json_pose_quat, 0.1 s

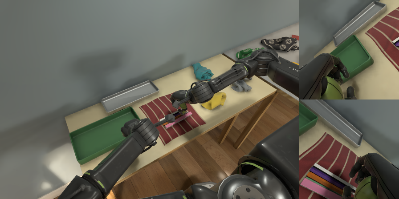R 465 15 849, -1 0 -100, 100 0 -1, 10, tips 18 29 107, 18 64 107, 7 44 74, -10 41 66, -21 39 59. L 406 256 879, -1 0 -100, -100 0 1, 10, tips 17 -29 107, 18 -65 108, 6 -43 74, -10 -40 66, -21 -39 59. Base. Camera 53 390 1515, 59 -32 -74, -50 -87 -2
{"right": {"position": [0.465, 0.015, 0.849], "rotation": [0.002, -0.708, -0.706, 0.003], "gripper": 0.010, "thumb": [0.018, 0.029, 0.107], "index": [0.018, 0.064, 0.107], "middle": [0.007, 0.044, 0.074], "ring": [-0.010, 0.041, 0.066], "little": [-0.021, 0.039, 0.059]}, "left": {"position": [0.406, 0.256, 0.879], "rotation": [0.006, 0.708, -0.706, -0.004], "gripper": 0.010, "thumb": [0.017, -0.029, 0.107], "index": [0.018, -0.065, 0.108], "middle": [0.006, -0.043, 0.074], "ring": [-0.010, -0.040, 0.066], "little": [-0.021, -0.039, 0.059]}, "base": [0.000, 0.000, 0.000]}

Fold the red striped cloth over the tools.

{"right": {"position": [0.456, -0.002, 0.865], "rotation": [0.003, -0.710, -0.704, 0.004], "gripper": 0.009, "thumb": [0.018, 0.030, 0.107], "index": [0.019, 0.065, 0.107], "little": [-0.021, 0.040, 0.059]}, "left": {"rotation": [0.005, 0.708, -0.706, -0.005], "index": [0.017, -0.065, 0.108], "middle": [0.006, -0.044, 0.073], "ring": [-0.010, -0.040, 0.065]}}
